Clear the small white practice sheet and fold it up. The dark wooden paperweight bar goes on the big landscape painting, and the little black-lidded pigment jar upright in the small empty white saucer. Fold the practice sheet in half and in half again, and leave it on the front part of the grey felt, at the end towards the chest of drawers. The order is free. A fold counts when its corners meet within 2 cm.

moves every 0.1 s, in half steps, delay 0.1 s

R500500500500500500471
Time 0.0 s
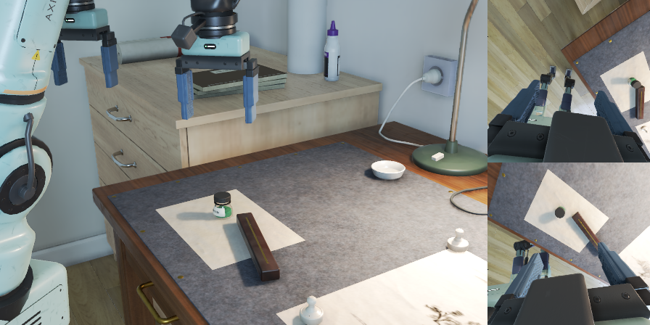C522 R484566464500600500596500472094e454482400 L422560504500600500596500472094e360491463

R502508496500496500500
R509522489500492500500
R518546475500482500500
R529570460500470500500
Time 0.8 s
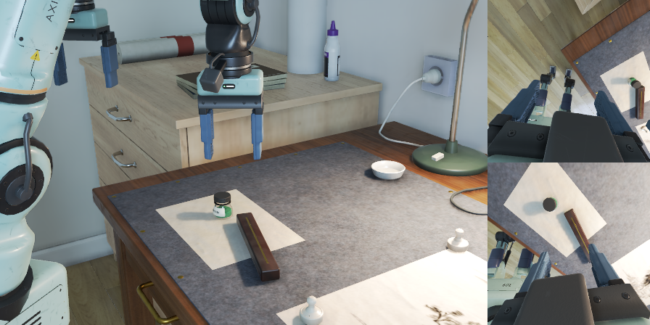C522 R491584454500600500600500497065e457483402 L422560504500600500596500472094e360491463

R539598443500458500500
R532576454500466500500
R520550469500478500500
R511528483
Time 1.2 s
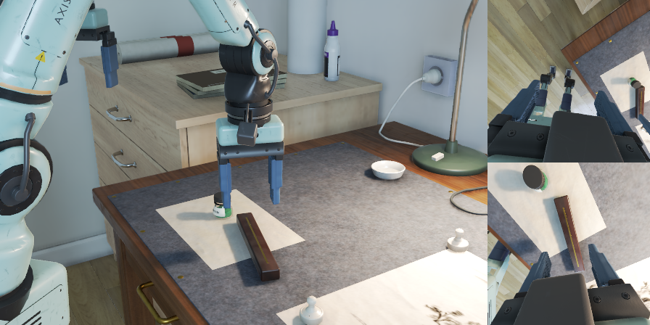C522 R496597446500600500599500517065e462486406 L422560504500600500596500472094e360491463

hold
hold
hold
hold
R500516502
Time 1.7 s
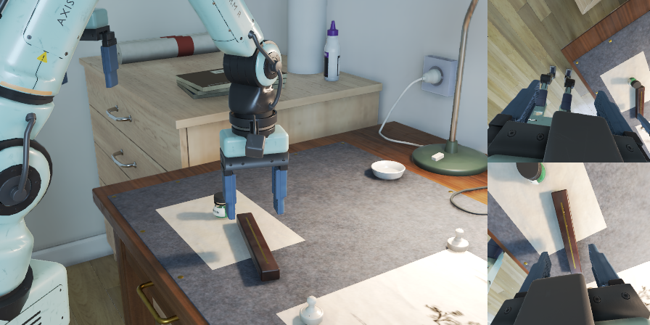C522 R497599445500600500598500519065e462486407 L422560504500600500596500472094e360491463

R500534504
R502556504
R502568506
R502570504
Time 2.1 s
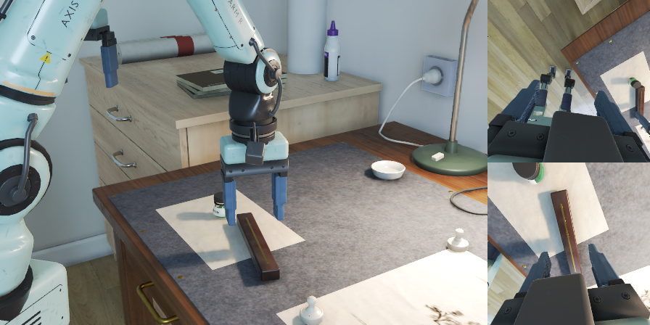C522 R497604446500600500598500519065e465489411 L422560504500600500596500472094e360491463

R500562504
R500544502
hold
hold
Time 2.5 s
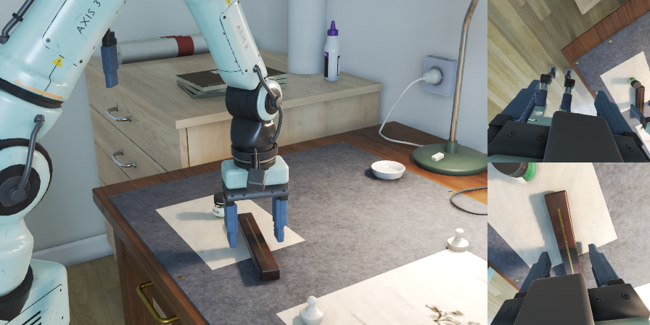C522 R497613447500600500598500519065e469493416 L422560504500600500596500472094e360491463

R500502500500498500460
R500500500500498500460
R500500500500500500460
R502500500500500500473
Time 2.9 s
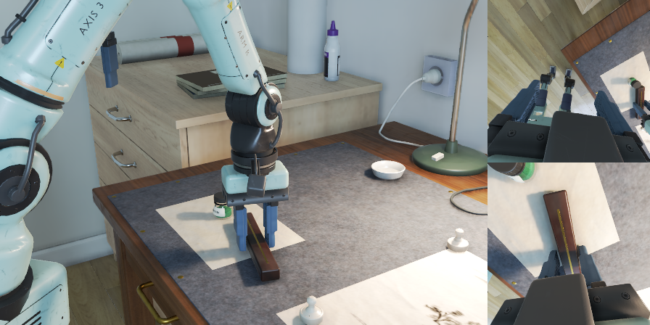C522 R497614447500600500598500519028e469493416 L422560504500600500596500472094e360491463

hold
hold
R500500500
hold
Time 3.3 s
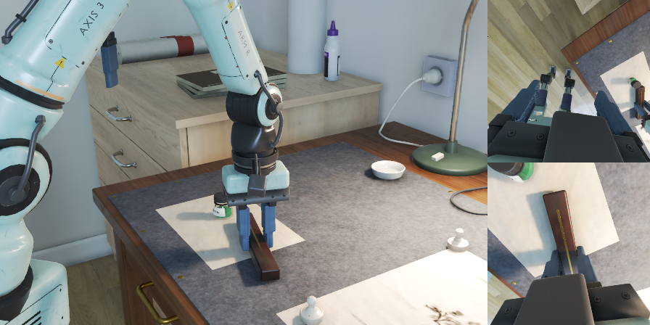C522 R497614447500600500598500519027e469493416 L422560504500600500596500472094e360491463

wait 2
R500498500
R500490500
R500478500
R500460500
R500446500
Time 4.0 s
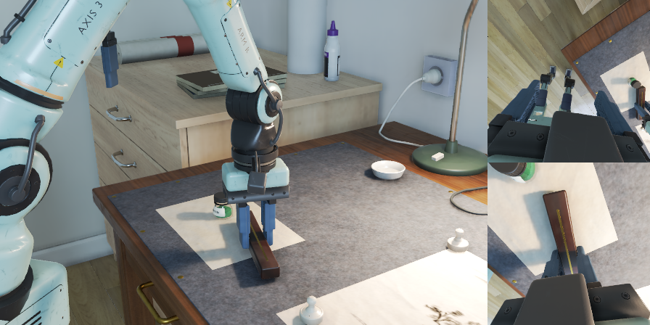C522 R497611447500600500598500519027e468492414 L422560504500600500596500472094e360491463

R500444502
R500452500
R500468500
R500482500
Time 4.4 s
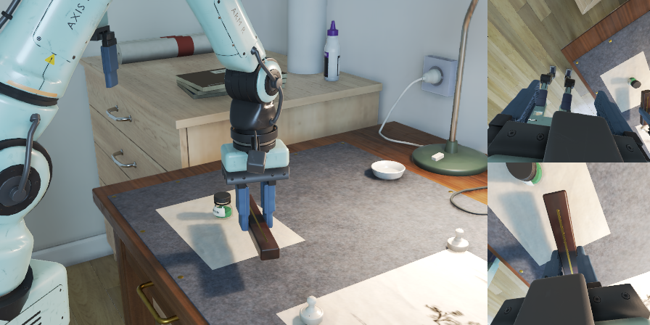C522 R497604447500600500598500519027e465488410 L422560504500600500596500472094e360491463

hold
hold
hold
R511492489
R526484474
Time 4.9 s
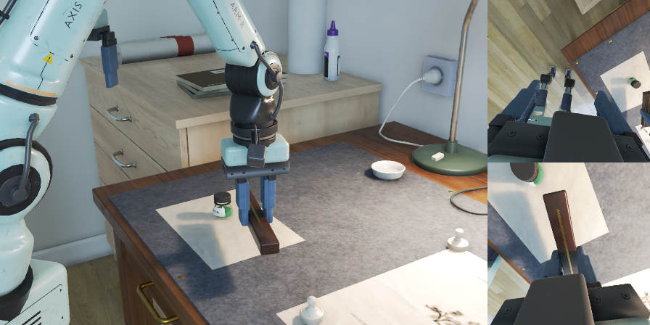C522 R497603447500600500598500519027e464488410 L422560504500600500596500472094e360491463

R554476450
R576472428
R599476407
R612484394
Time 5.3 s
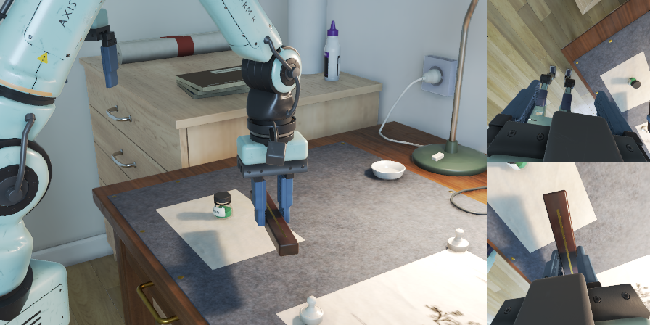C522 R507599438499600500598501519027e465488406 L422560504500600500596500472094e360491463

R623492385
R625498381
R628500379
R628502379
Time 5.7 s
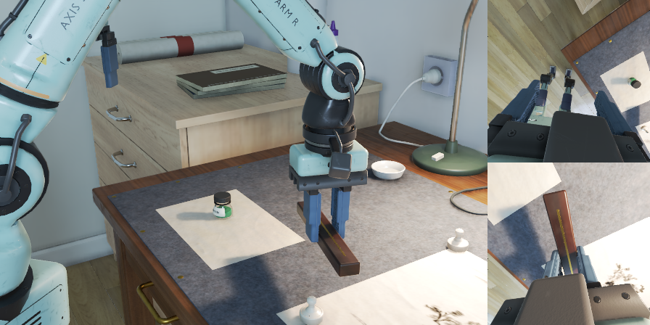C522 R526598420499600500598501519027e471492406 L422560504500600500596500472094e360491463

R625502381
R619506385
R600524403
R578544424500500498500
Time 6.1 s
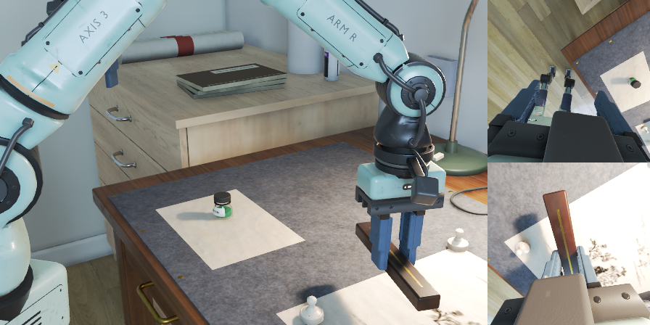C522 R545599403499600500598501519027e482501405 L422560504500600500596500472094e360491463

R548564454
R526574476
R511568491
R502556498500500500533
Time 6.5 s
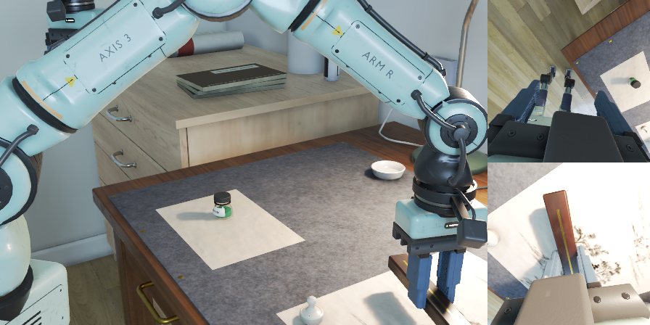C522 R551609397500600500598500519027e489510404 L422560504500600500596500472094e360491463

R500536500
hold
hold
hold
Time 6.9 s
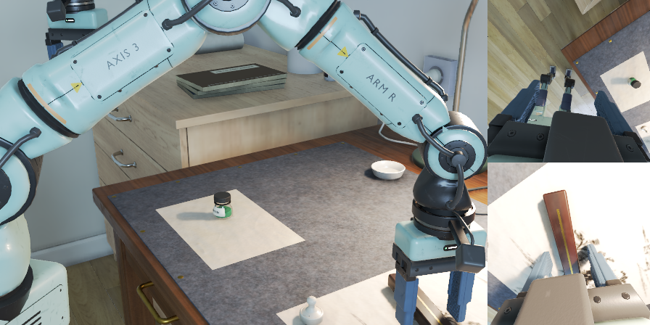C522 R551614397500600500598500519060e490512404 L422560504500600500596500472094e360491463

hold
hold
Re499502512
Re500506526
Re499510536
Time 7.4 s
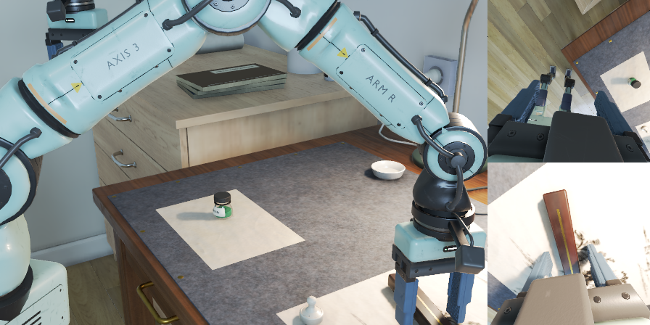C522 R551614396500600500598500519060e490512405 L422560504500600500596500472094e360491463

Re499512542
Re499514544
Re498516546
Re498520548
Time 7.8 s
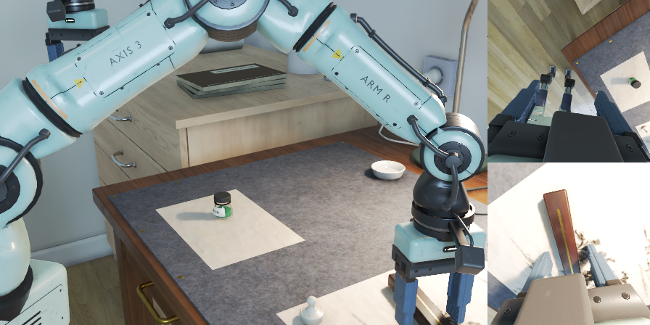C522 R551614397499600500598501519060e490514412 L422560504500600500596500472094e360491463

Re498522548
R500496500e498522546
R502480500e494508532
R500460502e487488517
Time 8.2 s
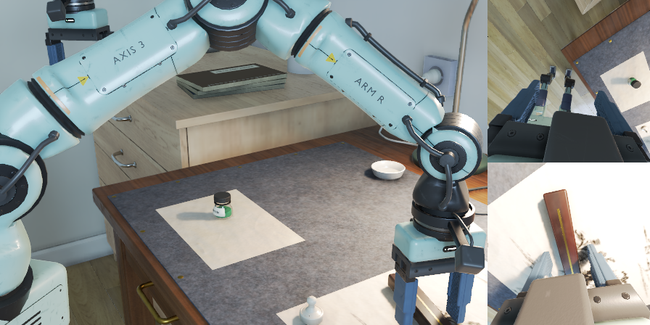C522 R551613397499600500598501519060e490517419 L422560504500600500596500472094e360491463

R498432504e478466504
R489414509e466448499
R474412522502502498500e454436498
R459424539506508498500e444428498
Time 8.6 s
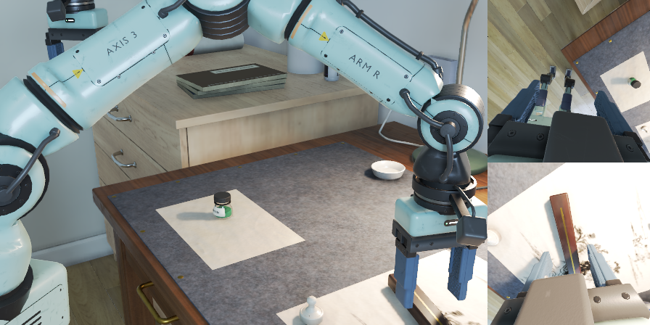C522 R550602398500600500598500519060e486511419 L422560504500600500596500472094e360491463

R444448556514518497500e438424493
R431470569523528494500e435422485
R415488584529534492500
R400498599531536492500
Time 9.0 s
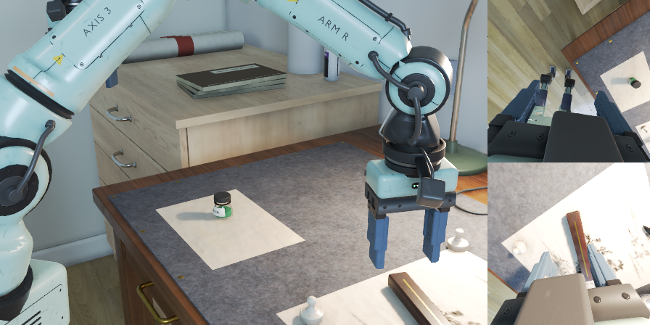C522 R540596407504599509600496507060e475499417 L422560504500600500596500472094e360491463

R389502608533538492500
R385504612533538492500
R385504614533538492500
R383504611531538494500
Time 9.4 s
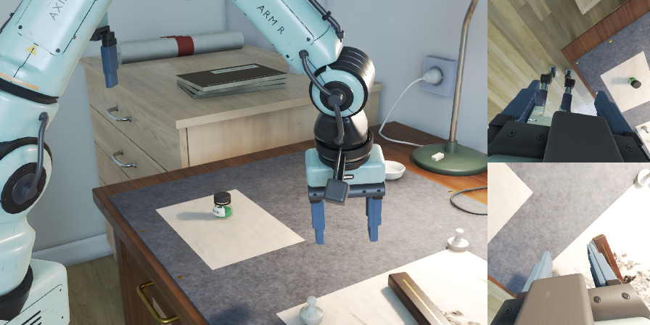C522 R523596424512596524599491486060e463487406 L422560504500600500596500472094e360491463

R383504613533538492500
R385502614533538492500
R387500616533538490500
R387498614533538492500
